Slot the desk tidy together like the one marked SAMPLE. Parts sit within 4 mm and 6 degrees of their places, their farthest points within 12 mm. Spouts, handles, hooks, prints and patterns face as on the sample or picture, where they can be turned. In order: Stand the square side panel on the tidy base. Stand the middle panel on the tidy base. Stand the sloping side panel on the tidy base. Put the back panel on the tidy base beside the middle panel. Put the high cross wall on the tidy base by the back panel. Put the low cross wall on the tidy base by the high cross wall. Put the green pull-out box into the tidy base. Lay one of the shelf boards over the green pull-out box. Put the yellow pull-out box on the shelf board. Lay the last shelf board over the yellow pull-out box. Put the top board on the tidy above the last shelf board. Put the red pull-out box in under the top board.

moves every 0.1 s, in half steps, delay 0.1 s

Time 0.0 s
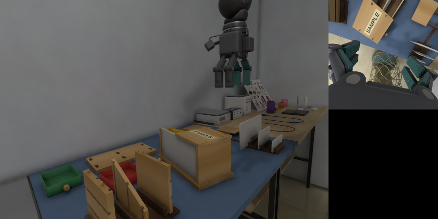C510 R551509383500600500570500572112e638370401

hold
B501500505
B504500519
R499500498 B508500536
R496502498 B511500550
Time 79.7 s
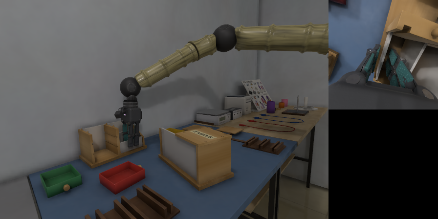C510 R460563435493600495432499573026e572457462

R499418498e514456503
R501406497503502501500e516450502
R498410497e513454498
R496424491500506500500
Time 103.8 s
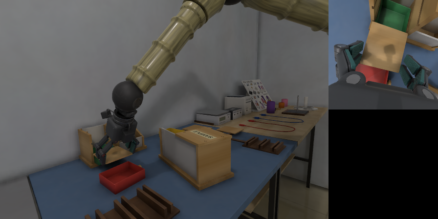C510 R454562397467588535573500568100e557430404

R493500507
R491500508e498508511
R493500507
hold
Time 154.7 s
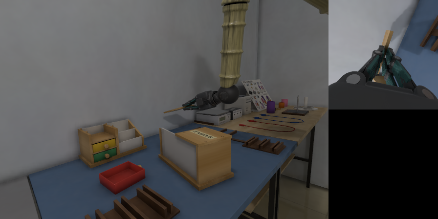C510 R527536475436529571520596479007e574403407

R416490436506500506500e496506491
R416490438504500507500e496506508
R416490438506498506500e489514498
R416490438507498507500e486518497
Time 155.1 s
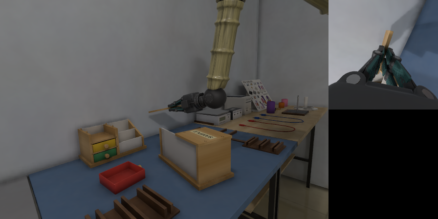C510 R506534459435522573515598484007e572405403

R416488436507498507500e485522503
R417490437506500506500e483522492
R416490436506498506500e483528507
R413490435507498507500e479532502
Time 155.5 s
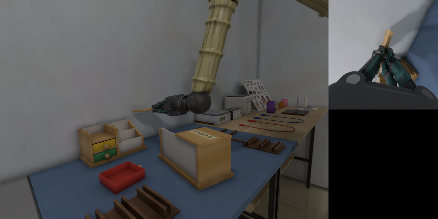C510 R489532447434516574511599488007e569409402

R417490440507498507500e478536503
R415490437507498507500e477540506
R417490437506500506500e475540488
R416490436506498506500e473544489
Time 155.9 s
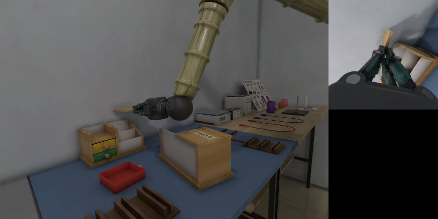C510 R468530432434509575506600494007e563419401

R416488436507498507500e473550499
R420492441507498507500e473554492
R426498446506498506500e473560503
R437510453505498504500e475560502
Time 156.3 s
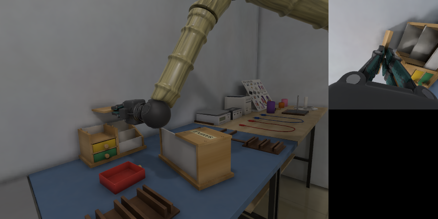C510 R452528420434503575502600498007e558428400

R449522464505498504500e475560488
R464538471e477566506
R477550479502498503500e479570516
R488550493e484556508
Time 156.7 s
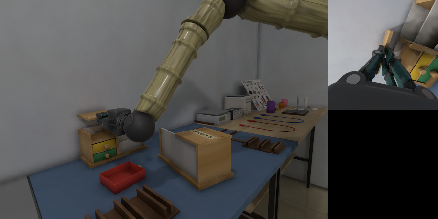C510 R442534412434500575501600500007e553441401

R495540496
R498520497
hold
hold
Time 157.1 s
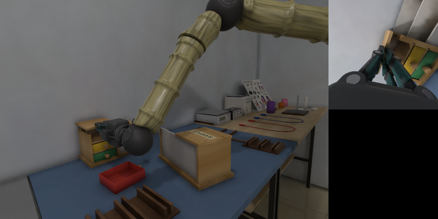C510 R441541411433499574500600501007e550450401

hold
hold
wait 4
R502506499500502500500
R502514499499502498500
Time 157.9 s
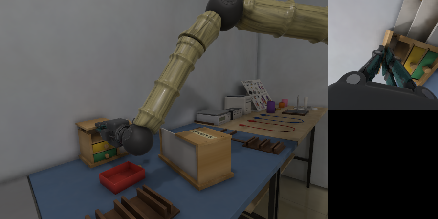C510 R441541411433499575500600500007e550451402

R502516499499502498500
R500512500499500498500
R500510500495500496500
R500516500493500493500
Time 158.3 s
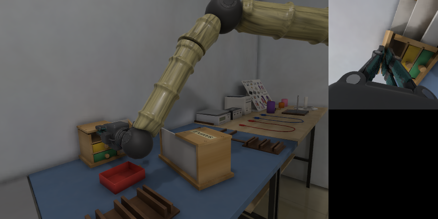C510 R441544411434501575500600499007e550453402

R500516500493500493500
hold
hold
hold
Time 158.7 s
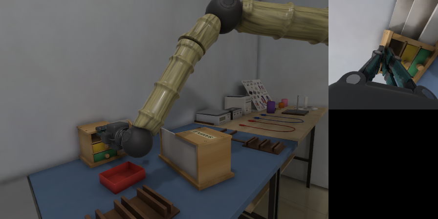C510 R441545411434504575503600497007e550452403

hold
hold
hold
R500504500
R500500500498500497516
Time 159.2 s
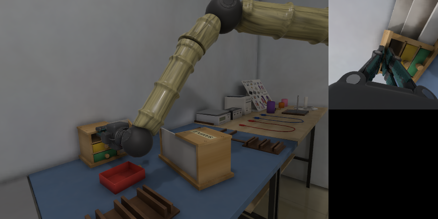C510 R441545411434505575503600496007e550452403

hold
hold
hold
hold
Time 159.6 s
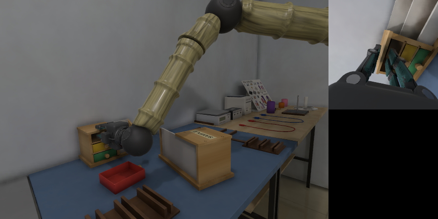C510 R441546411434507575504600495023e550452403

hold
R503500498
R513500487
R521496477
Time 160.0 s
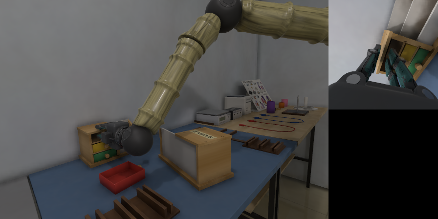C510 R442546410434507575505600495023e550451403

R519488478499498498500
R511478488494498494500
R502466499490498492500
R494458509486498490476
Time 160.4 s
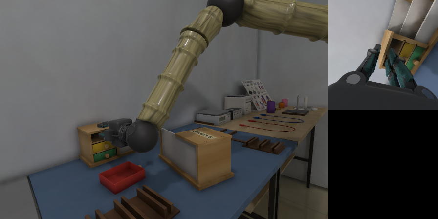C510 R445542407434511574507599492023e551447403

R481468522485498488500
R468480536487500487500
R454490550484500484500
R445492558481500482500
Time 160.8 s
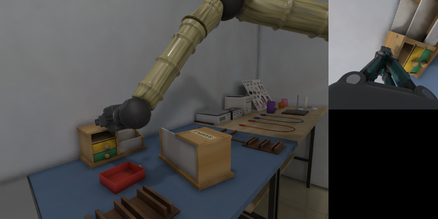C510 R438536414436527571518596480000e555440413

R453494556483500485500
R463498542486498490500
R477512523491498494500
R491524511495500496500
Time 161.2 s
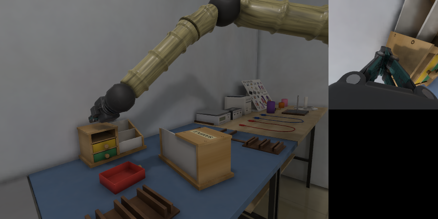C510 R430536424438540568526592470000e556443420

R498528504
R500526500
R499524498
R499520498
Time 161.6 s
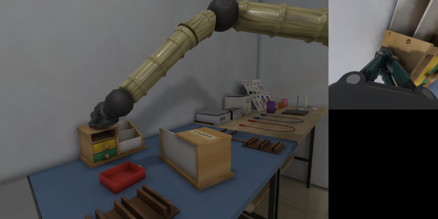C510 R429541425439540568527592470000e555447420

R500522500
hold
hold
R500522500
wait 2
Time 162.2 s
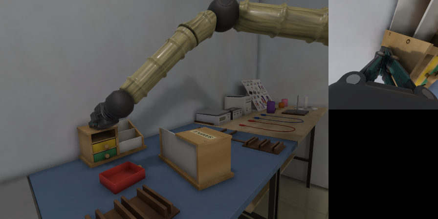C510 R429541424438539568526592471000e555447420

R500510500
R500496500499498498500
R500478500
R500452500
R500424500
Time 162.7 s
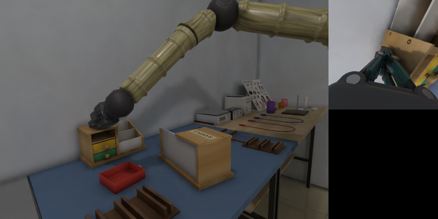C510 R429539424438540568527592471000e555445420

R502408499
R503402498498496497500
R506408494498490494500
R511434491498480489500
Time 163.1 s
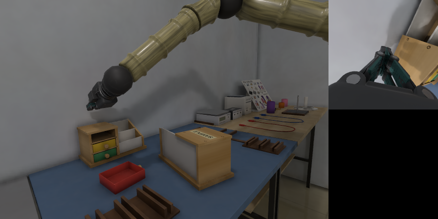C510 R430518424437541566529591471000e562429424

R513464487498470487540
R518490483501462483540
R522510476502454482540
R526524471508446483540
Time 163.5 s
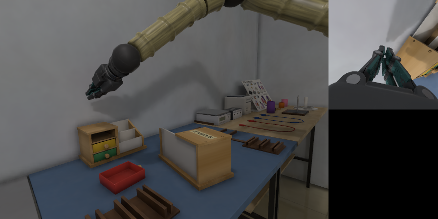C510 R433511421428549549545587480029e570420433

R530532470511440483540
R532536469516436484540
R532538469521436488536
R533538466525436491500
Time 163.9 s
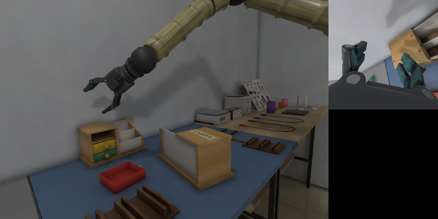C510 R439517415419554524557582507094e576417440

R534538468528438491500
R534538468532440493500
R532536469534442494500
R533538471535444496500
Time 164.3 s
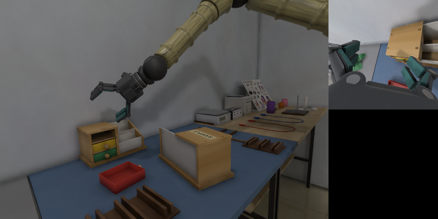C510 R446525407418557497548572550112e579417447

R533536471537444494500
R533534471537444494500
R532534469537446494500
R530534470539446493500
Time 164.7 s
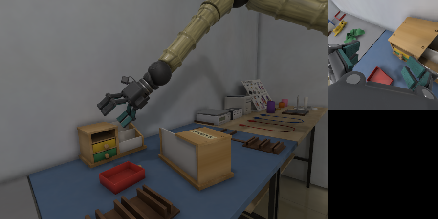C510 R453532401425563481521551583112e580417446

R530532473539446491500
R532532472538446489500
R531532474535446488500
R529530476534446487500
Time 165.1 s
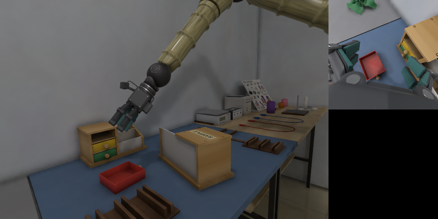C510 R461541394442576472480520596112e576414436

R528530477533446485500
R528528477530448484500
R524528479528450484500
R519538482522458483500
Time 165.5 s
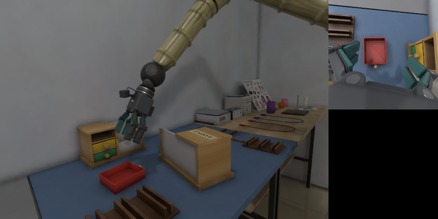C510 R466547389459587472448503585112e573414429

R516546487517470486500
R511548491509482492500
R504540495504492495500
R502522499
